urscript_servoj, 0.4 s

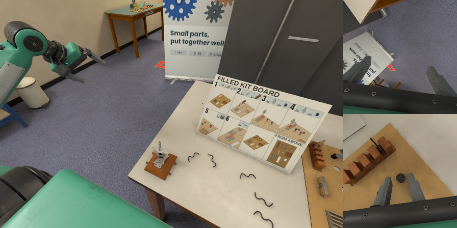R joints 56 48 -45 54 -92 77 -64, 736 -488 823, 26 41 -87, 85 -53 0, 32. L joints -15 72 47 118 80 -85 62, 490 549 1096, 65 -6 -76, -53 67 -51, 110. Torso joints 591. Base. Camera 129 34 1385, 65 30 -70, 42 -91 0
servoj([0.9845, 0.8348, -0.7854, 0.9411, -1.6133, 1.3505, -1.1095]) # right
rq_move(182) # right
servoj([-0.2603, 1.2644, 0.8139, 2.0574, 1.3942, -1.4798, 1.0821]) # left
rq_move(0) # left
set_torso([0.591])
set_base([0.000, 0.000, 0.0000])

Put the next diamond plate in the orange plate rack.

servoj([1.0023, 0.8503, -0.7836, 0.9589, -1.6086, 1.3765, -1.0940]) # right
set_base([0.000, 0.000, 0.0004])
